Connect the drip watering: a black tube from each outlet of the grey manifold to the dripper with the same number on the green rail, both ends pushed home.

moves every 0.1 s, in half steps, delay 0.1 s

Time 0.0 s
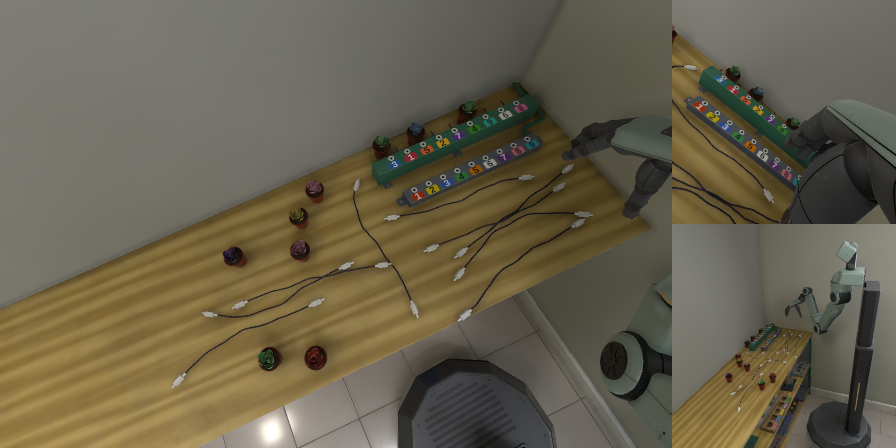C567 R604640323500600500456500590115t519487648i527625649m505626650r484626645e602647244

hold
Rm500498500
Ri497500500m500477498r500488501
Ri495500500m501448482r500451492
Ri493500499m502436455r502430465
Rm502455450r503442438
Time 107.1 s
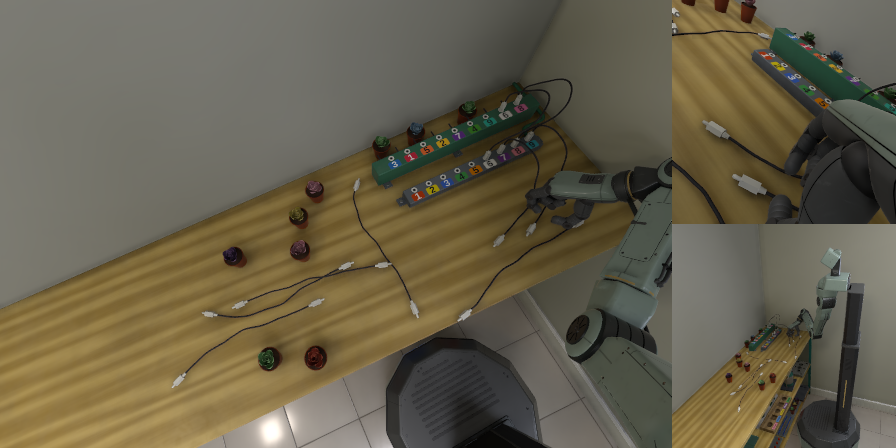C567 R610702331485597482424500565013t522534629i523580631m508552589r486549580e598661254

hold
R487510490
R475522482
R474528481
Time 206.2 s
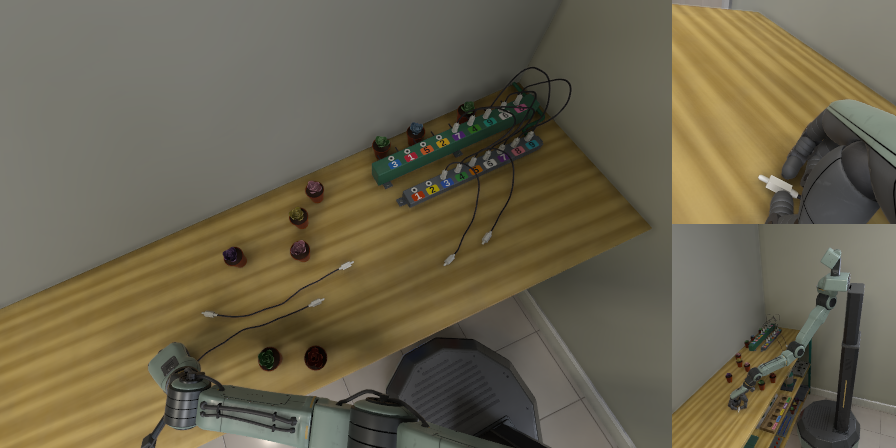C567 R381711241484597482426500568005t522538629i524573631m507552589r487548580e500645223

Rt500502500i500494500
Rt500503500i501494500
Rt500500499i500499499
Rt501503498i501497497m500500499r500500499
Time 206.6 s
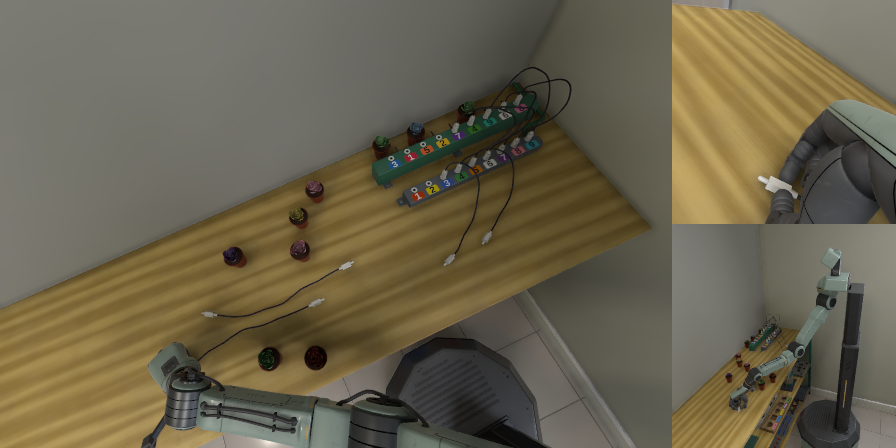C567 R381711241484597482426500568001t522539629i524567632m507552589r487548580e501645223

Rm500500498r500500498
Rt501505498i501495498m500500497r500500497
R500498500t500505499
R502492501
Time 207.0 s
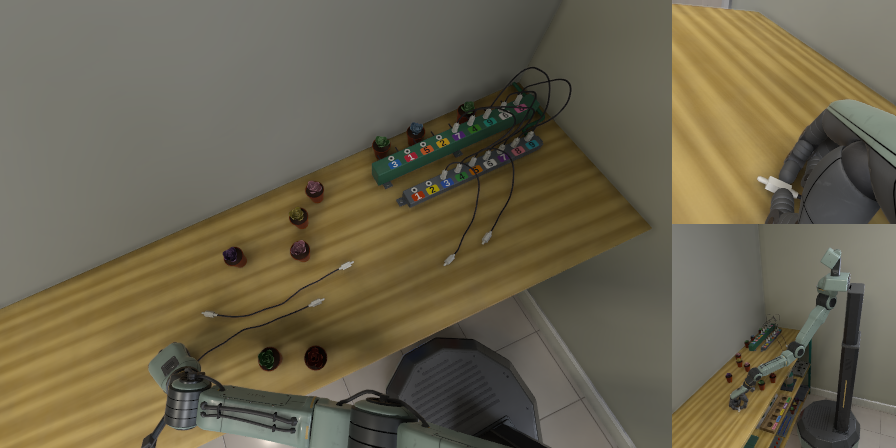C567 R381711241484597482426500568000t523540628i525566630m508552587r487548578e501645223

R502486501t500506498m500500499
R502480501503500499500i501494497r500501499
R502472501505502498500t501507497i501493497m500500499
R502466501507504494500
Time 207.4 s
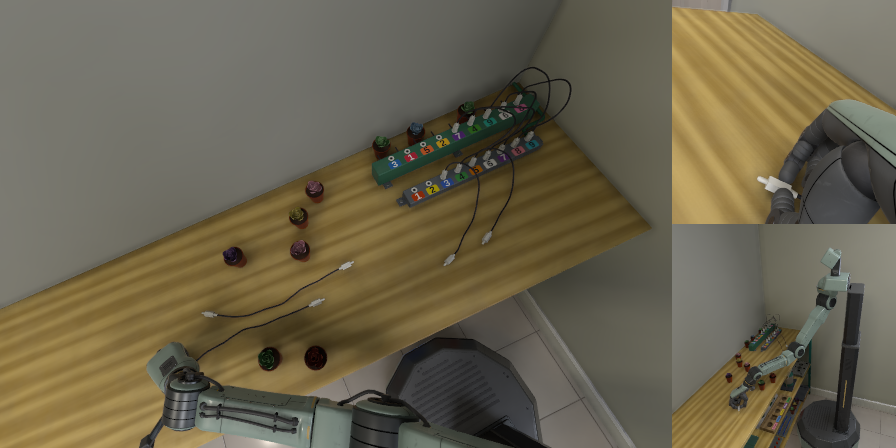C567 R382708242484597483426500568000t522540629i525566631m508552586r487549576e501645223

R502460501510504494500
R504450502514506493500t501509496i502491495m500500499r500500499
R506446501518508491500
R506438501520510490500t501510496i501490495m500500498r500500499
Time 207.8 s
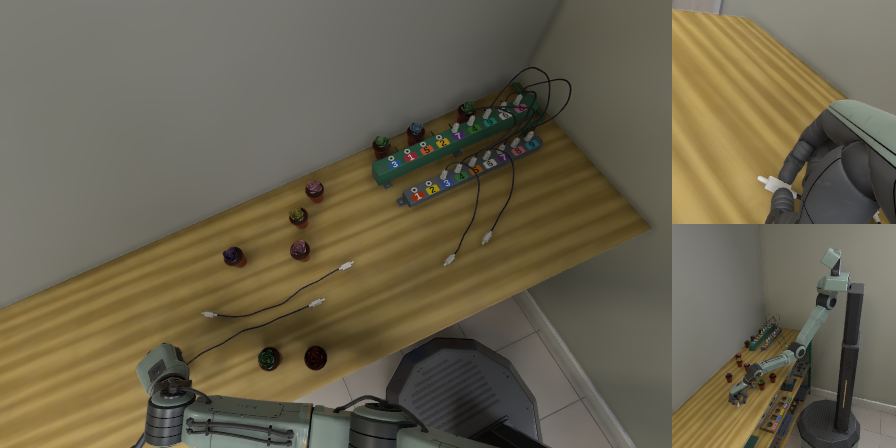C567 R382699242487599491429497570000t523541629i525566632m508552585r487549575e500645221

R508434502524512487500
R508434502527514486500t501511495i501489494r500500499
R508434502527516484500
R508436502530516483500t501512494i502488492m500501499r500500499
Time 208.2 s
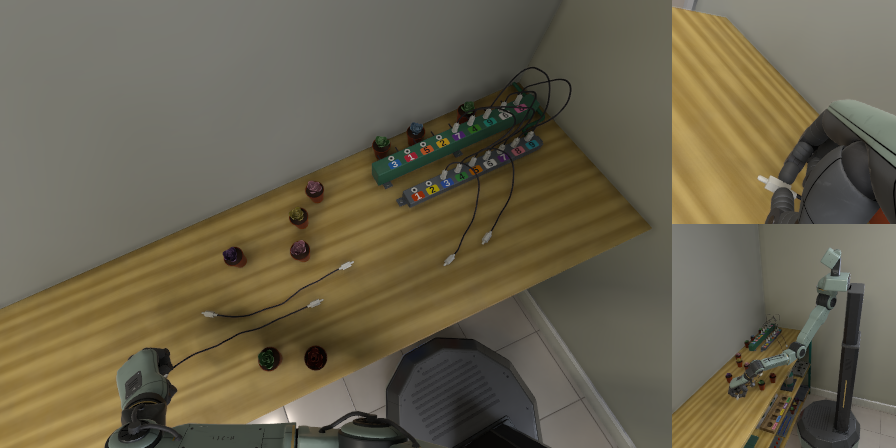C567 R384685244495600509435491575000t522541629i524566632m508552583r487549574e496640216

R508436502532514484500
R510438502532514484500t502513494i503487492r500500499
R508438502529514485500
R508438502529514485500t501514493i503486490m500500499r500500499
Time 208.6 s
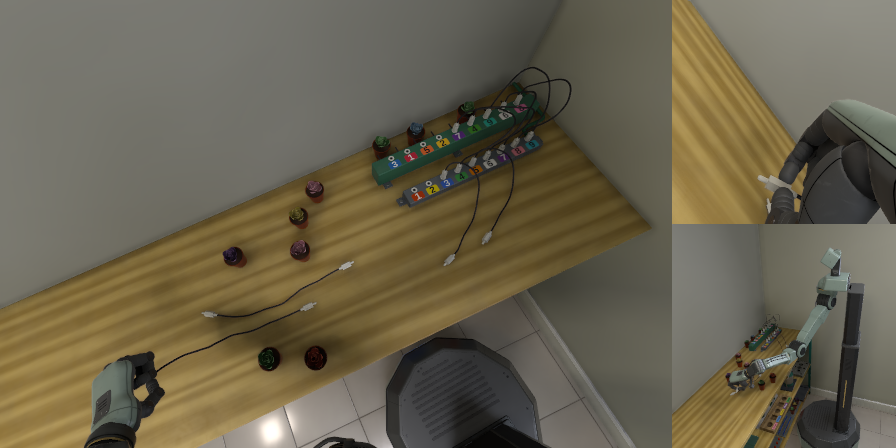C567 R387671245509595530442480579000t523541629i524566632m508553582r487549573e489632210

R510438502531514486500
R510438502533512487500t501515493i502485490r500501499
R510438502532508489500t502516492i502484489m500500499
R510436502532506489500
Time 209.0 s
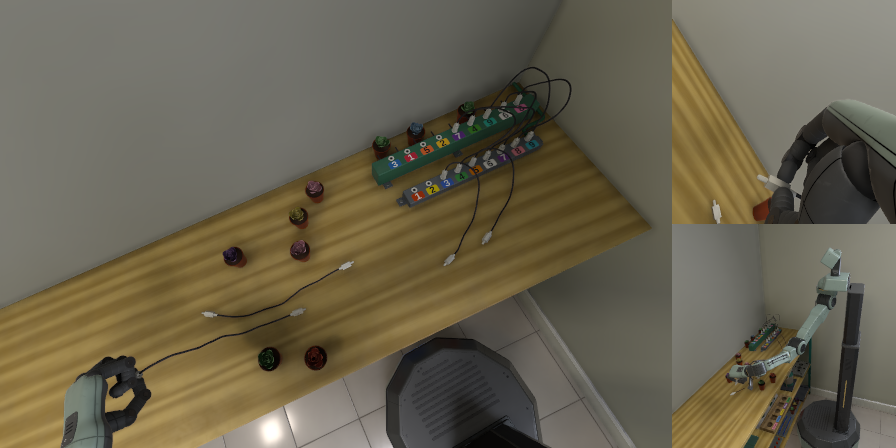C567 R390657246522584549448467579000t523541629i526566632m508553581r487550572e482621204

R510436502534504489500t502517492i503483489m500500498r500500499
R512434503533502491500t502517491i504483488
R512434503533500491500t502518491i504482488r500500499
R512434503536500490500t502518490i504482487
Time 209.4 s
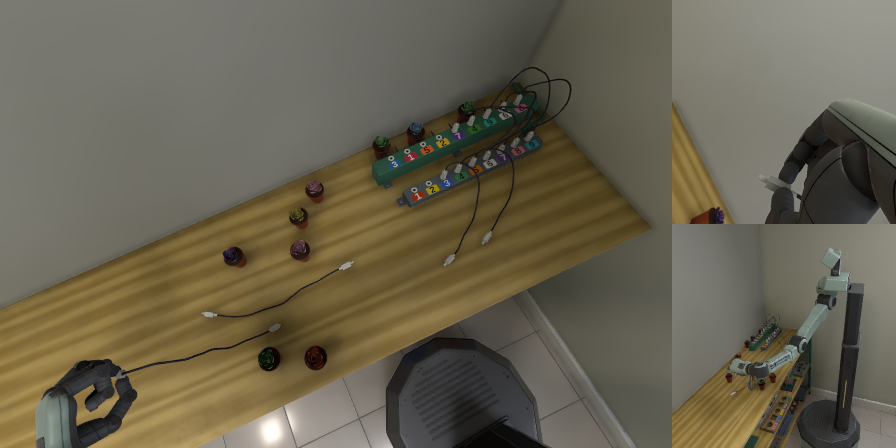C567 R392642248529568568447453570000t523541629i525566632m508553579r487550571e480616200

R512436503538500489500t502519490i504481487r500500499
R511438505537502487500
R513440506537502487500t502520489i504480486m500500499
R515444509535506488500
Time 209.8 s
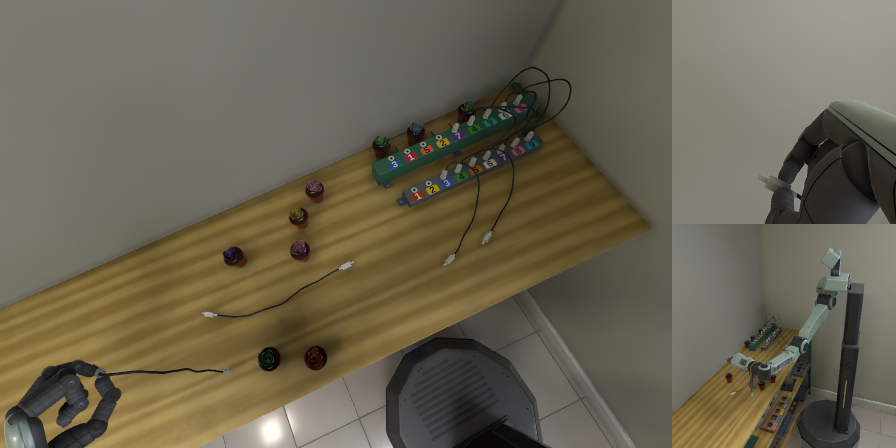C567 R395627249534545583443440556000t523541629i525566632m508553579r487550570e481617199

R522452515530510488500t502521489i504479485r500501499
R528460520526512488500
R533468524523516489500t503522488i505478484m500500499
R541472530520520490500
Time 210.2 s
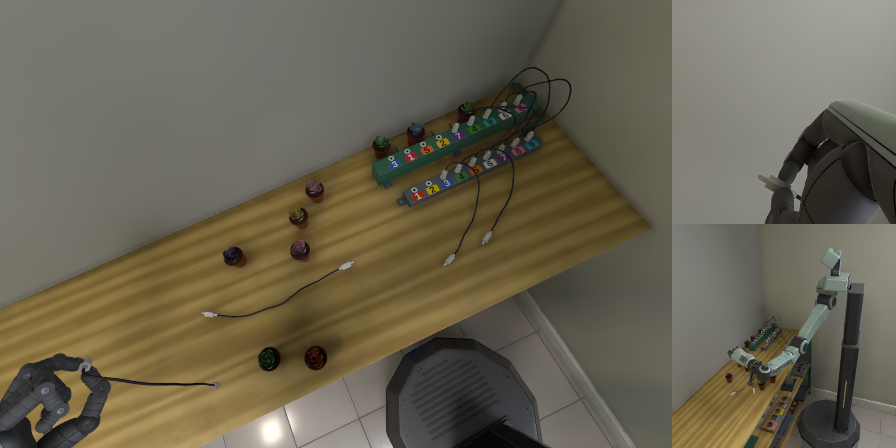C567 R399615252542521588440434545000t523542629i525566632m508553578r487551569e482619200

R548478534515520492500m500501499r500500499
R559486539510522494500t502519490i504480486m500501498
R567490545507524494500t503521488i505478484r500501499
R574496550504526497500t503524486i505476482
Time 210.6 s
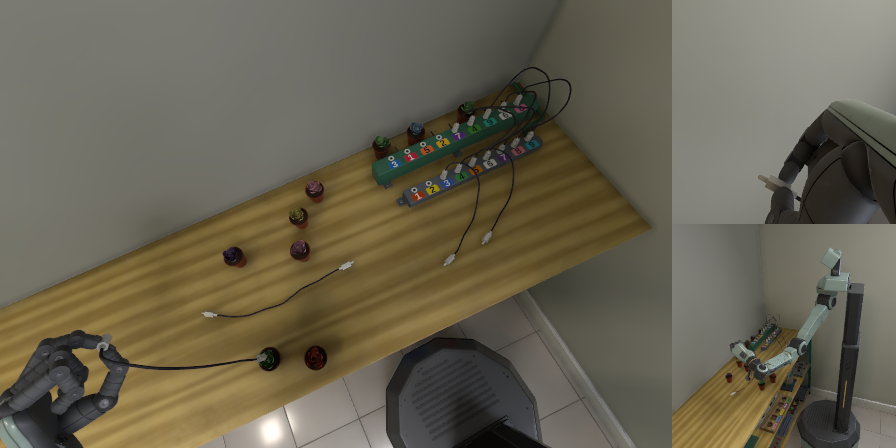C567 R410609259556508582443432546000t523542629i525566632m508554577r487551568e484624205

R579500553503526499500t503525485i505475481
R583502554503524499500r500500499
R586502556500524500500
R590500558498524499500
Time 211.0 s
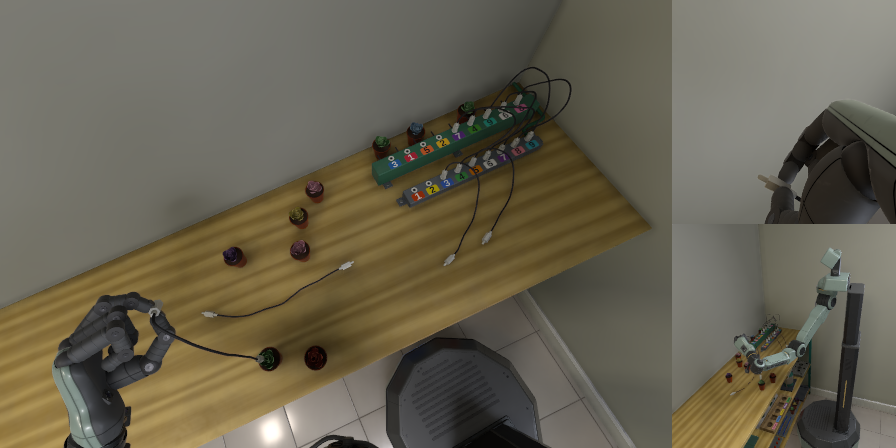C567 R428609270570506571451432554000t523542629i525566632m508554576r487552568e490634212

R592500559499522497500
R591502561499518497500
R591502561499514497500
R593502560497512496500
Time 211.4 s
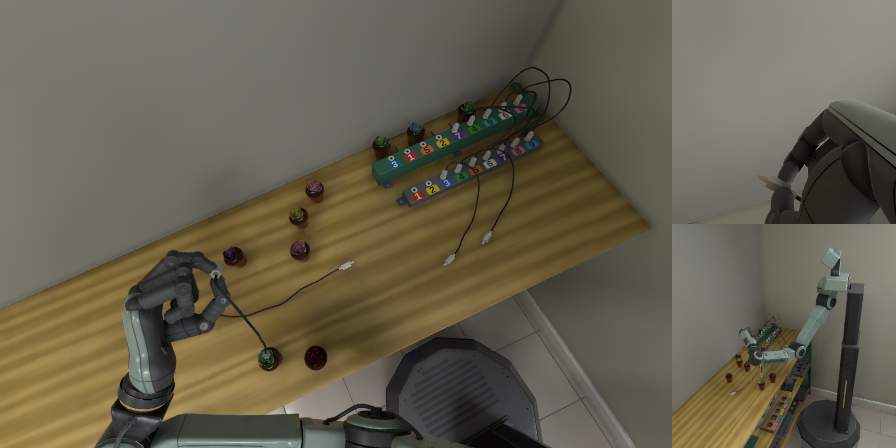C567 R449609283581506559460433563000t523542629i525566632m508554576r487552567e499644220

R595502560495510496500
R595502560495508496500
R595502560495508496500
R595502560495506496500
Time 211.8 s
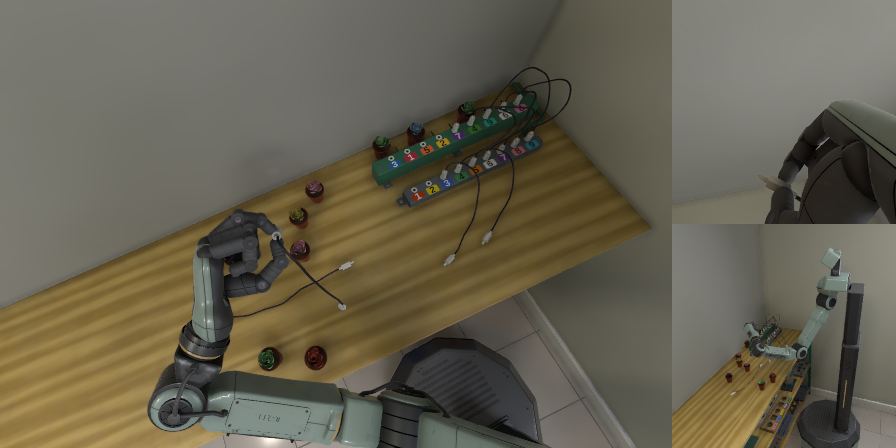C567 R470609296585506552463436568000t523542629i525566632m508554576r487552567e512654226

R595502560496504494500
R593502560494504493500
R592504559494504495500
R588510557494502495500
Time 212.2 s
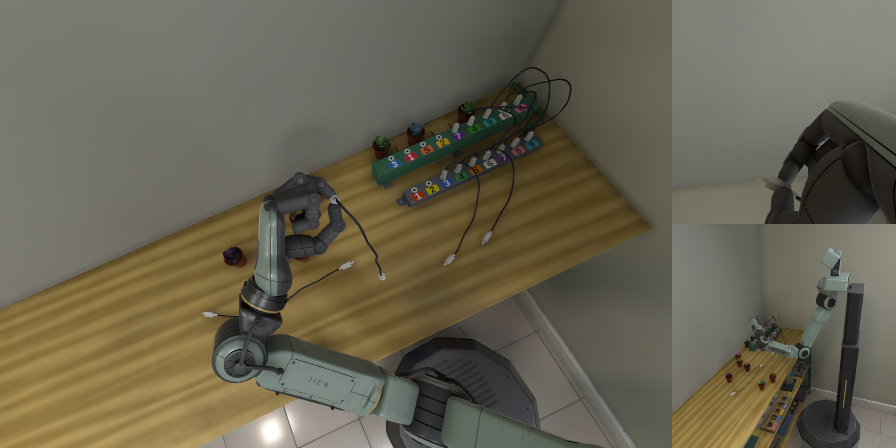C567 R491610309588505548464441572000t523542629i525566632m508554576r487552567e525661231

R584516553492502494500
R574526546489502495500
R563538541486500496500
R552552536485500495500
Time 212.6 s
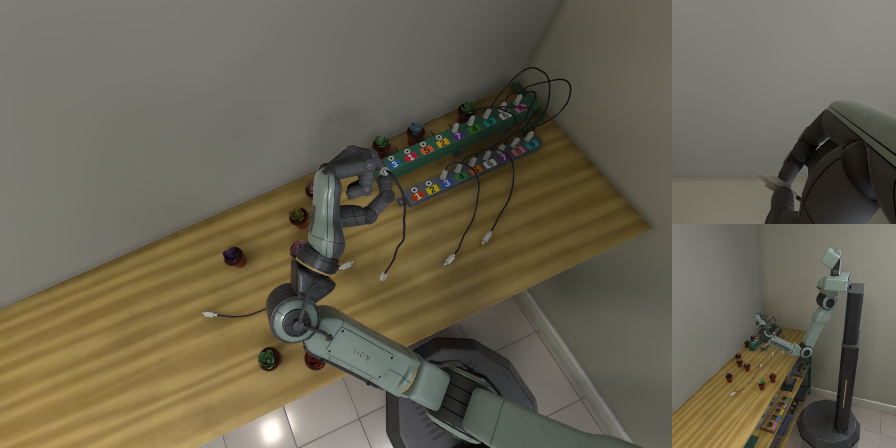C567 R510613320589504546463447577000t523542629i525566632m508554576r487552567e536666233

R542560529482500496500
R533570524479500497500
R526578524477500498500
R521582525477500498500
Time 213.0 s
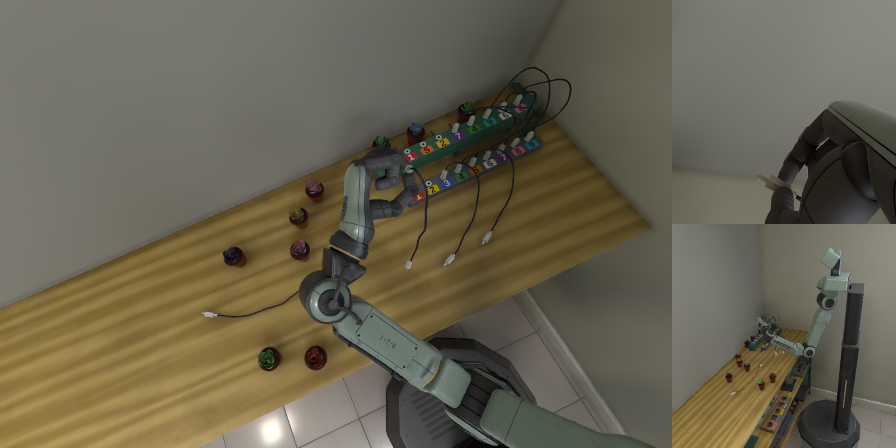C567 R520626327589507545462459583000t523542629i525566632m508554576r487552567e545669231

R519584529476500500500
R521582536475500501500
R522576543477500502500
R525568554479498503500
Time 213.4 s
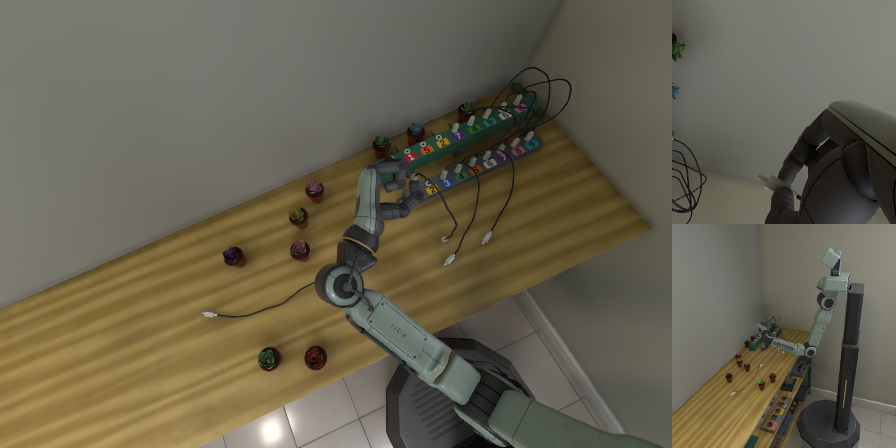C567 R525645334590514542462475589000t523542629i525566632m508554576r487552567e549670231

R531560566480498504500
R537552577483498503500t503524486i506475480
R539544585485498504500
R544540589486498507500
